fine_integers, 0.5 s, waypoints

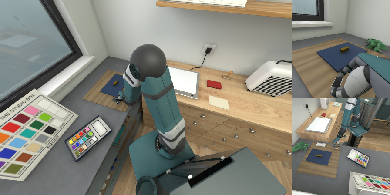R 503 195 62, 18 55 -82, 95 -30 0, 15, tips 16 26 124, 15 67 125, 6 44 68. Base. Camera 8 146 710, 54 -22 -81, -37 -93 0
50265,19480,6159,-21786,-15933,-6921,1466,1552,2571,12450,1529,6724,12537,600,4351,6813,0,0,0

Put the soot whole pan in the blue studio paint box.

39494,30449,6163,-18589,-19138,-5644,30,1550,3223,12349,1632,6074,12437,600,4351,6713,-30,4,-9
